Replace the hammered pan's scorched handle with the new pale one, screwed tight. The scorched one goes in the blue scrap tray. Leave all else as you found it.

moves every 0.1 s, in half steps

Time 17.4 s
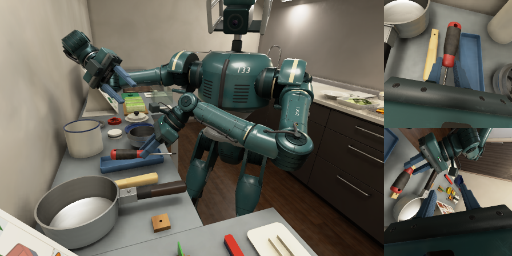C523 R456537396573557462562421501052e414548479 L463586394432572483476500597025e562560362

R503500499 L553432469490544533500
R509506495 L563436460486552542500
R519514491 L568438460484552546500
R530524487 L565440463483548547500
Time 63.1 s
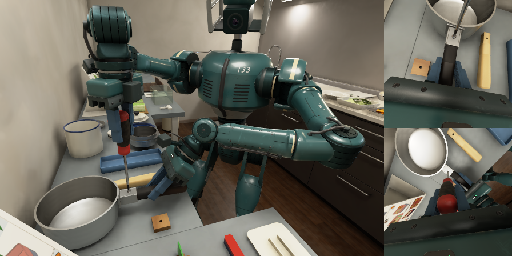C523 R464550353500600500547500588029e447517423 L476594358437574478468500595027e584553354

R496498498500620500500
R495500498500618500500e501494503
R494500499500618500500
R496498498502618501500
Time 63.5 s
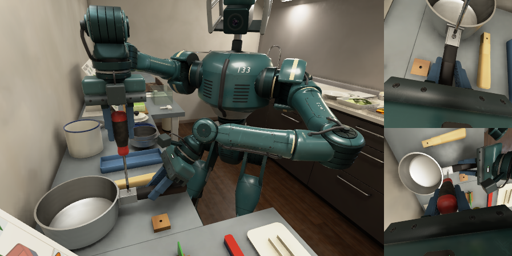C523 R463550352500600500597500523029e447516423 L476594358437574478468500595027e584553354

R496498498502618501500
R497500503500620500500e497492503
R498500505499620502500
R496498505500618500500
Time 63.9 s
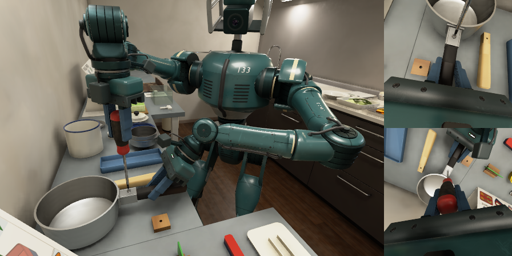C523 R462550353500600500580500441029e446515424 L476594358437574478468500595027e584553354

R497500503500618500500
R496500505500618500500e494496504
R498500504502618501500
R499498506500618500500
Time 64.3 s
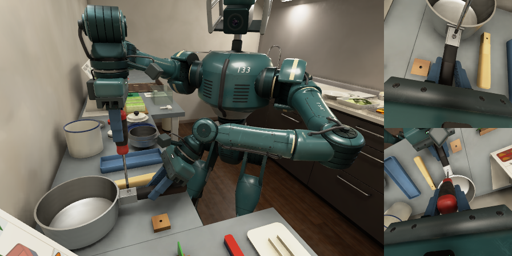C523 R462550353500600500518500402029e446515424 L476594358437574478468500595027e584553354

R502500505500618500500e495492507
R502500505500616500500
R504500502502608501500
R503512503500572500500
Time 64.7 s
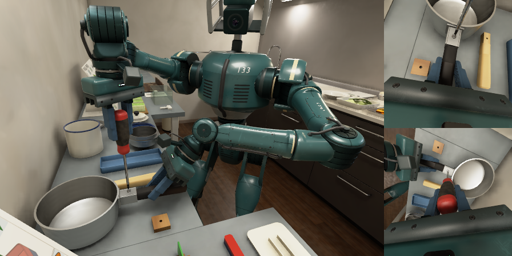C523 R462550354500600500434500425029e445514425 L476594358437574478468500595027e584553354

R500522500500518500500
R498516499500458500500
R495510496500410500500e501502498
R498510495499386502500
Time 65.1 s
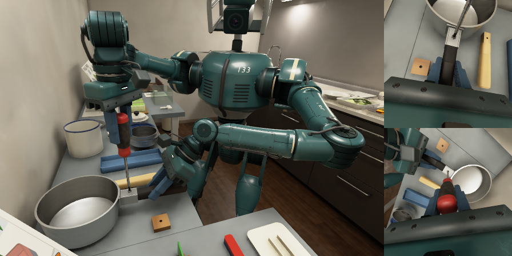C523 R462552354501600500466500406029e444515425 L476594358437575479468500595027e584553354

R498508495499380502500
R497508492500380500500
R498508495500382500500e502508495
R499510493500380500500e505502498
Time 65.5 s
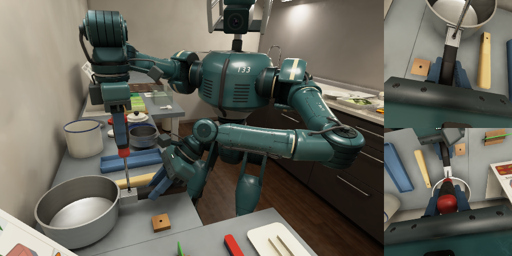C523 R462552353501600500549500413029e445516424 L476594358437575479468500595027e584553354

R502508495499378502500
R502508495499380502500
R502508495500380500500
R502510496500382500500
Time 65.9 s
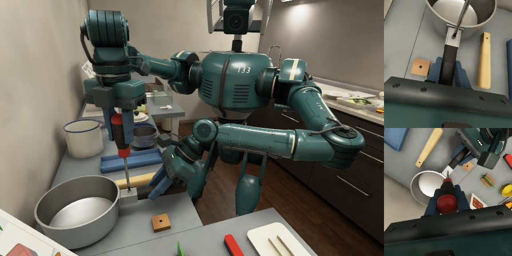C523 R463551352501600500598499480029e446517423 L476594358437575478468500595027e584553354

R503510497500380500500e500504500
R503510497500378500500e499502502
R503508499500378500500e499502502
R501510503498378499500e493508501
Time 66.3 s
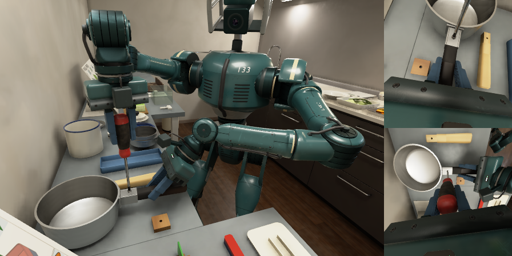C523 R464552353500600500580499561029e447517423 L476594358437575478468500595027e584553354

R501508503498380499500e492510503
R503508503499378502500e495506502
R503510503499380502500e495506502
R499510502500380500500e494508504
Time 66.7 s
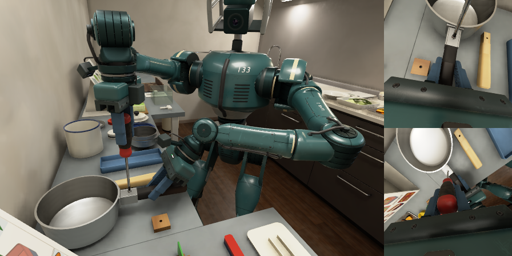C523 R465551354500600500506500600029e446517423 L476594358437575479468500595027e584553354

R498508504500380500500e494506504
R497510503500380500500e493506506
R497510503500388500500
R497508501500426500500
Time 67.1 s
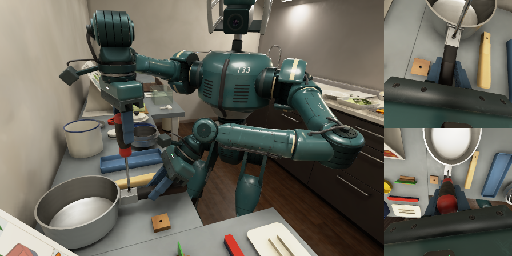C523 R464551354500600500433500574029e445518424 L476594358437575479468500595027e584553354

hold
hold
hold
R498498499
R498488499500506500500
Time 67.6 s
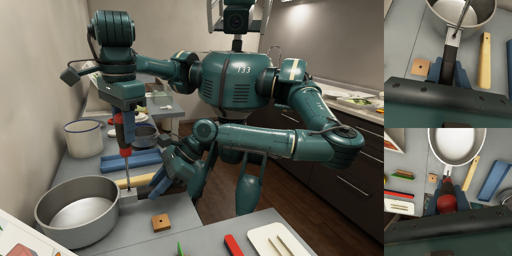C523 R464551354499600500429500570029e445518424 L476594358437574478468500595027e584553354

R500488496501546498500
R502492496500590500500
R500498496500612500500e503496499
R497500497500616500500
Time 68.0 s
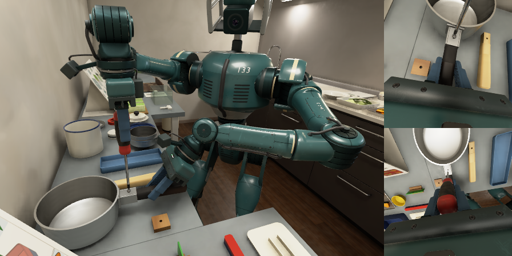C523 R464550354500600500475500597029e446517423 L476594358437574478468500595027e584553354

R497498497500618500500
R501500494502618501500e507494499
R498500495502616501500
R499500497499618502500
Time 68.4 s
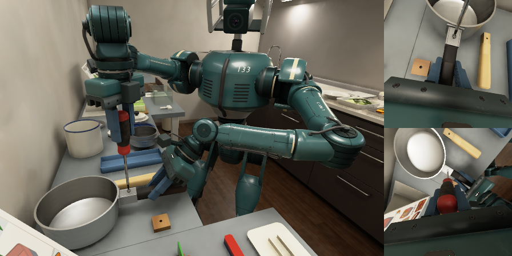C523 R464550353500600500556499583029e447516422 L476594358437574478468500595027e584553354

R498500499499618502500e501494503
R496498500500618500500
R494498499500618500500
R496500500500616500500
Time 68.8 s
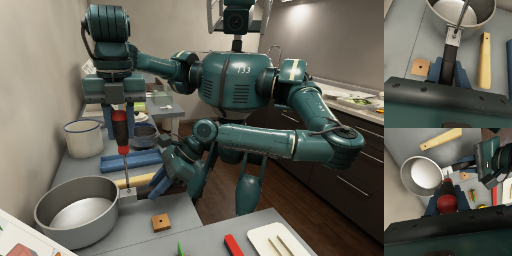C523 R463550352500600500599500512029e447516423 L476594358437574478468500595027e584553354

R495500502500618500500e497494501
R497500503500618500500
R497498503500618500500
R496500505500620500500e497492503
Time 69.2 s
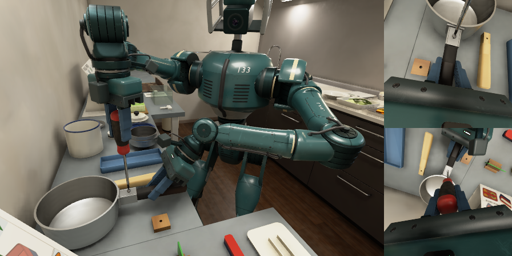C523 R462550353500600500574500433029e446515424 L476594358437574478468500595027e584553354

R498500505500618500500
R498500504500618500500
R500500504500618500500
R501500507500618500500e496490505
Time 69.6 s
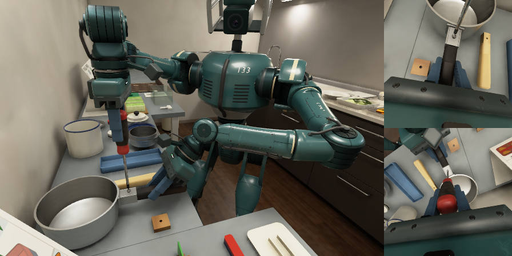C523 R462550354500600500498500400029e445514425 L476594358437574478468500595027e584553354

R502498505500618500500
R503500503500612500500
R502512501500572500500
R500520500500518500500
